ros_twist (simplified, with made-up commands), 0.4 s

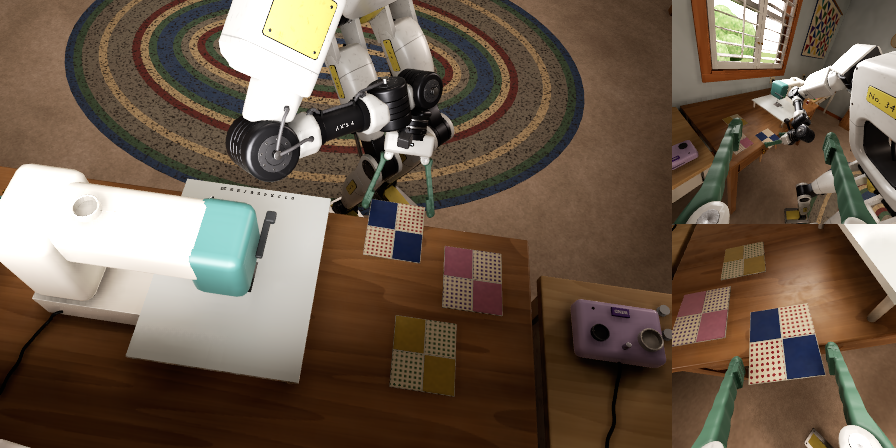R 364 -304 23, 47 -48 -74, -71 -70 0, 124. L 458 92 453, -19 -95 -26, -98 17 9, 124. Camera 749 -804 985, -38 33 -86, 60 80 4

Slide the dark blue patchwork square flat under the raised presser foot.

right_twist: {linear: {x: 0.001, y: 0.003, z: -0.018}, angular: {x: 0.00, y: 0.00, z: -0.02}}
right_gripper: {position: 0.124}
left_twist: {linear: {x: 0.000, y: 0.000, z: 0.000}, angular: {x: 0.00, y: 0.00, z: 0.00}}
left_gripper: {position: 0.124}
